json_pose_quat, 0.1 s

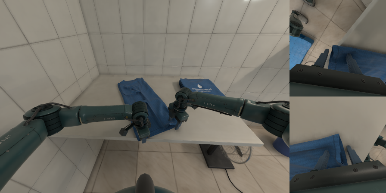R 517 -169 815, 4 6 -100, -92 -38 -5, 55. L 438 17 813, 15 -1 -99, 92 37 13, 55. Base. Head 0 36. Camera 116 0 1301, 81 0 -59, 0 -100 0
{"right": {"position": [0.517, -0.169, 0.815], "rotation": [0.033, -0.831, 0.556, 0.001], "gripper": 0.055}, "left": {"position": [0.438, 0.017, 0.813], "rotation": [0.065, 0.561, 0.824, 0.035], "gripper": 0.055}, "base": [0.000, 0.000, 0.000], "head": [0.001, 0.629]}

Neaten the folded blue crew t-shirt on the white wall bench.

{"right": {"position": [0.514, -0.170, 0.812], "rotation": [0.037, -0.831, 0.556, -0.002], "gripper": 0.050}, "left": {"position": [0.436, 0.016, 0.812], "rotation": [0.064, 0.561, 0.824, 0.034], "gripper": 0.050}, "head": [0.003, 0.629]}
